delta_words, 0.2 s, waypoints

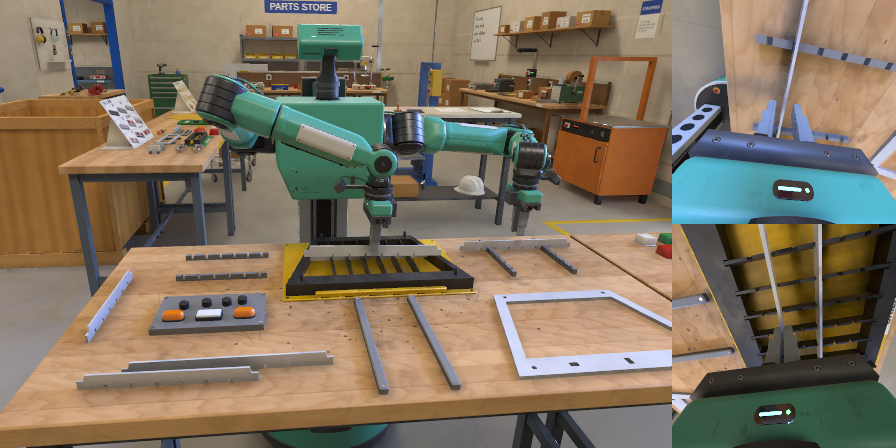R 98 434 1044, -3 100 0, -11 0 99, 3. L 514 453 1215, -1 100 0, 10 0 -99, 24. Base. Camera 509, 0 34 94, 100 -1 0

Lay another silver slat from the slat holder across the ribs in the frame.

R right 2 down 7 near 1 tipaway 0 close 3 L left 1 near 1 tipaway 0 B500500500
